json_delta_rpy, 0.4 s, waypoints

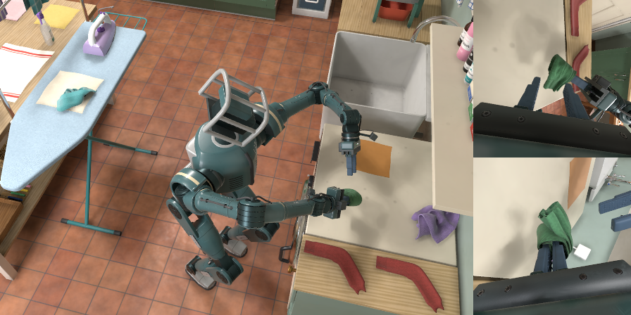R 491 174 951, 30 80 -53, -32 60 73, 4. L 445 263 1007, 47 -49 -73, 4 -82 58, 42. Base. Camera 739 -856 2458, -37 49 -79, 79 61 0

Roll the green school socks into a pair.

{"right": {"position": {"x": 0.1, "y": 0.0, "z": 0.0}, "rotation": {"roll": 0.1, "pitch": 0.1, "yaw": 0.0}}, "left": {"position": {"x": 20.0, "y": 13.4, "z": 3.0}, "rotation": {"roll": -0.5, "pitch": 13.3, "yaw": 8.6}}, "base": {"forward": 0.0, "left": -0.1, "turn_left": 0.0}}
